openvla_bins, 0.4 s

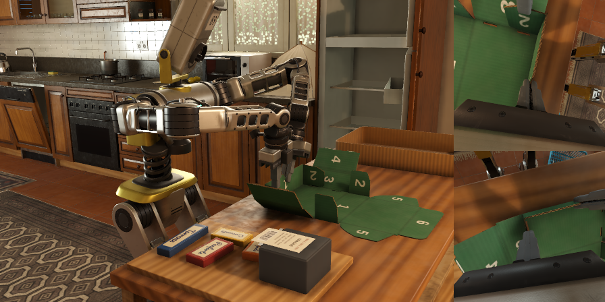R 142 94 1429, 4 91 41, 58 -36 73, 0. L 187 85 1556, -19 98 -6, -81 -12 57, 3. Base. Camera 1405, -3 -97 -26

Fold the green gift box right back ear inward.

141 99 103 125 189 140 0 128 128 128 128 128 128 0 128 128 128
